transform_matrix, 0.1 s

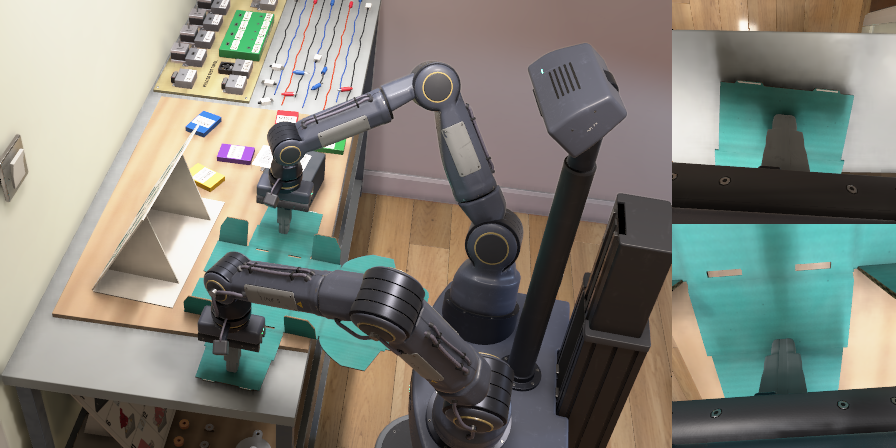R 502 -191 27, 0 0 -100, 100 -1 0, 0. L 503 195 26, 0 0 -100, 100 -1 0, 0. Base. Camera 177 1216 1330, 11 -74 -67, -98 -20 6
right matrix: 0.007 1.000 0.004 0.502 1.000 -0.007 -0.003 -0.191 -0.003 0.004 -1.000 0.027; gripper: 0.000
left matrix: 0.006 1.000 0.001 0.503 1.000 -0.006 0.003 0.195 0.003 0.001 -1.000 0.026; gripper: 0.000
base: 0.000 0.000 0.000

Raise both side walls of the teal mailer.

right matrix: 0.006 1.000 0.001 0.502 1.000 -0.006 -0.001 -0.186 -0.001 0.001 -1.000 0.021
left matrix: 0.006 1.000 0.001 0.504 1.000 -0.006 0.002 0.191 0.002 0.001 -1.000 0.026
base: 0.000 0.000 0.001
